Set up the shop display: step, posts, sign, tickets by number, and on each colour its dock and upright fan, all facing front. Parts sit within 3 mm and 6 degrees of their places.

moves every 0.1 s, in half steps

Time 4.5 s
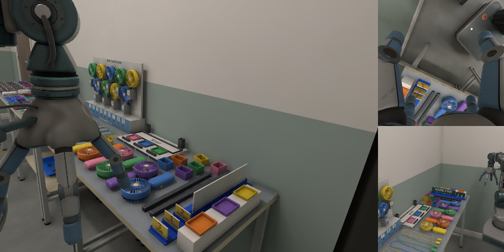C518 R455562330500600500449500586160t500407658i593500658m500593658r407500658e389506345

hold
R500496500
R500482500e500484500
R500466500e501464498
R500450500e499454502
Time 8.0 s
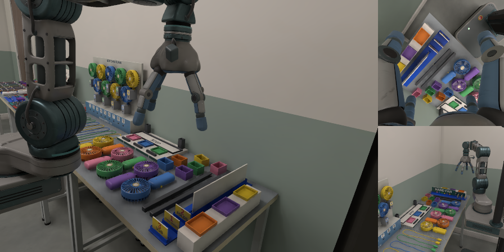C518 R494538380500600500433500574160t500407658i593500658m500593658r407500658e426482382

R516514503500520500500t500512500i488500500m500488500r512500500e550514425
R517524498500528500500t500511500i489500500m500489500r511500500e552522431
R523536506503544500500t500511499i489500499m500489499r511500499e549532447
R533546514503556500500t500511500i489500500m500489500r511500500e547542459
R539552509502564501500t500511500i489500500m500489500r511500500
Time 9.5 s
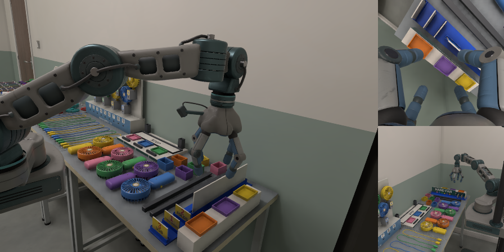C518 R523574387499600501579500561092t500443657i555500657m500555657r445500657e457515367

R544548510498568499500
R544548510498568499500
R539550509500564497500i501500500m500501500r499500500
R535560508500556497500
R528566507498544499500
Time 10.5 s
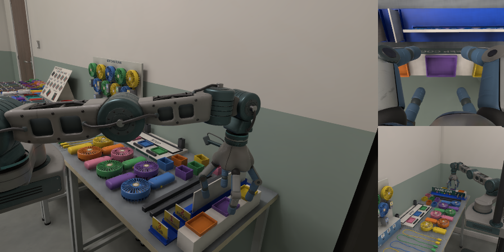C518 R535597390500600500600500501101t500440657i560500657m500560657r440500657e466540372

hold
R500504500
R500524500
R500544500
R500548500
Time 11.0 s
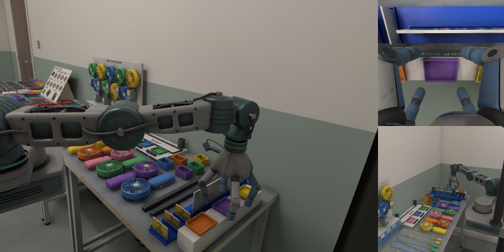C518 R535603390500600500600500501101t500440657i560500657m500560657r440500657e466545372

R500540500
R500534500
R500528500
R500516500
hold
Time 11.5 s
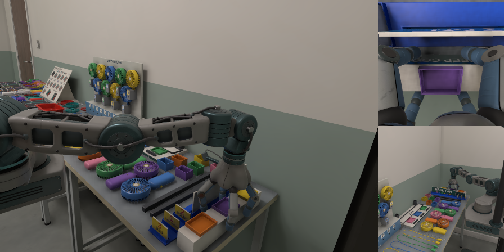C518 R535610390500600501600500501101t500440657i560500657m500560657r440500657e466553372

hold
Rt500505500i495500500m500495500r505500500
hold
Rt500505500i495500500m500495500r505500500
Rt500505500i495500500m500495500r505500500
Rt500505500i495500500m500495500r505500500
Rt500505500i495500500m500495500r505500500
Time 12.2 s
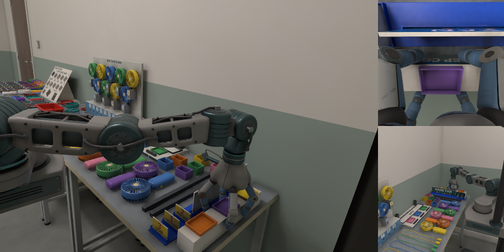C518 R535610390500600501600500501086t500448657i553500658m500553658r447500658e466553372

Rt500499500i495500500m500495500r505500500
Ri495500500m500499500r501500500
Rt500506500i492500499m500492499r508500499
Rt500515497i480500495m500480495r520500495
Rt500522495i469500491m500468491r532500491
Ri468500490m500468490r532500490
hold
Rt500519495
R500492500
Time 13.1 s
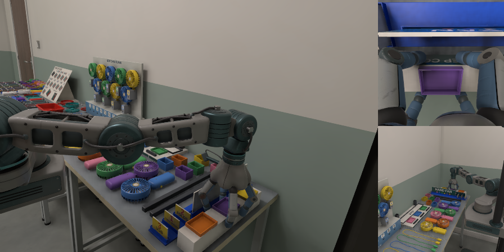C518 R535610390500600501600500501078t500452657i548500657m500549657r451500657e466553372

R500466500
R500432500
R499400502
R494386510500498500500
R478402542500486500500
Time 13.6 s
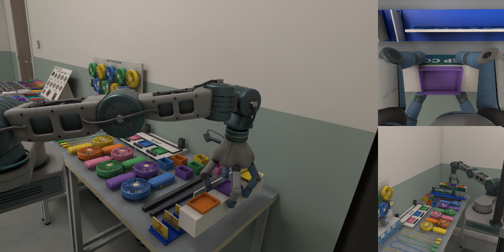C518 R534592391500600501600500502078t500452657i548500657m500549657r451500657e466535373

R460432579500474500500
R448466605500466500500
R442488616499464502500
R440498619499462502500
R440500622500460500500
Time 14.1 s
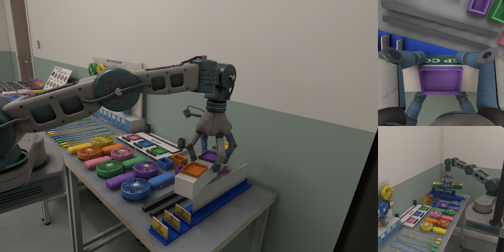C518 R521583417500600500595500531078t500452657i548500657m500549657r451500657e459527385

R441500620502460501500
R441500620502462501500
R441500620500462500500
R438498621500462500500
R438498621500462500500i469501490r531501490
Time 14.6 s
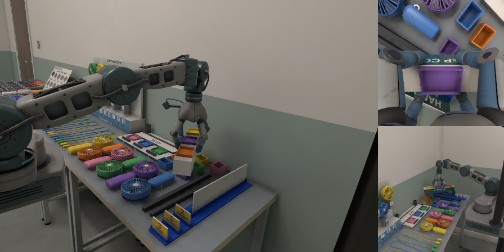C518 R505583450500600500578500563078t500452657i548500657m500549657r451500657e455527401

R441498620502462501500i469501490r531501490
R441500620502460501500i469501490r531501490
R441498620500460500500i469502490r531502490
R440498619501462498500i469502490r531502490
R440498619501462498500i469502490r531502490
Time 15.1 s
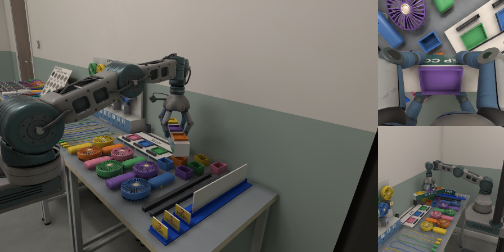C518 R489583482500600500550500586078t500452657i548500657m500549657r451500657e454526422

R440498619500462500500i469502490r531502490
R441498620500462500500i469502490r531502490
R440500622500462500500i469502490r531502490
R440498619501462498500i469502490r531502490
R438500621501462498500i469502490r531502490
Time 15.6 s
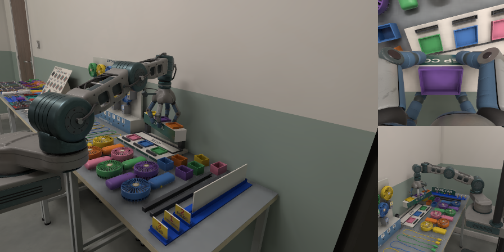C518 R473583514500600499517501599078t500452657i548500657m500549657r451500657e451526448

R445512610501464498500i469502490r531502490
R463550573501476498500i469502490r531502490
R485582534503490500500i469502490r531502490
R499578507i469502490r531502490
R501556498i469502490r531502490
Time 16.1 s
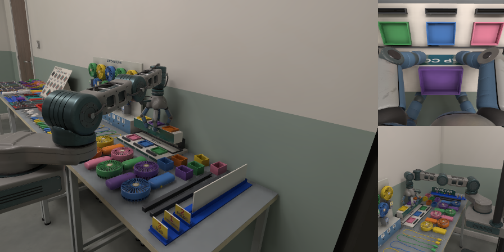C518 R465596530500600500499500600078t500452657i548500657m500549657r451500657e448540462

R498528499500500500500i469502490r531502490
Ri469503490r531503490
Ri469503490r531503490
Ri469503490r531503490
R498502499i469503490r531503490
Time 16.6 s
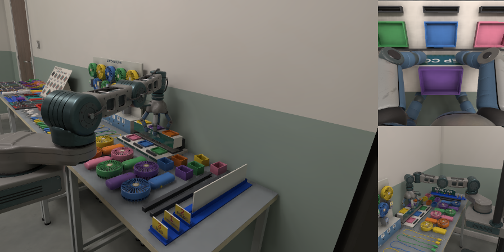C518 R465600530500600500499500600078t500452657i548500657m500549657r451500657e448544462

R498510499i469503490r531503490
R498518499i469503490r531503490
R498522499i469503490r531503490
R498520499i469503490r531503490
R500516500i469503490r531503490
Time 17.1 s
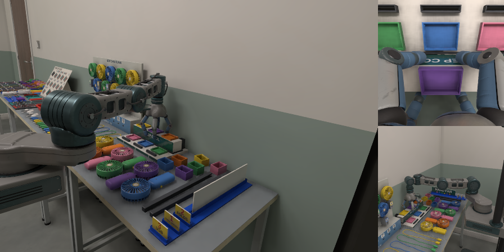C518 R465605530500600500499500600078t500452657i548500657m500549657r451500657e448548462

R502512501i469503490r531503490
Ri469503490r531503490
Ri469503490r531503490
Ri469503490r531503490
Ri469504490r531504490
R500502500t500513497i478503494m500478494r522503494
Rt500504499i494501499m500493499r507501499
Rt500499500i501500500m500501500r499500500
Rt500497500i503500500m500503500r497500500
Rt500495500i505500500m500505500r495500500
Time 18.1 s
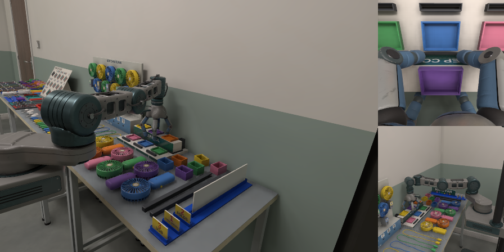C518 R465607530500600500499500600084t500449657i551500657m500552657r448500657e448550462

Rt500489500i511500500m500511500r489500500
Rt500489501i511500500m500511500r489500500
Rt500495501i506500500m500506500r494500500
Rm500501500r499500500
hold
R500494500
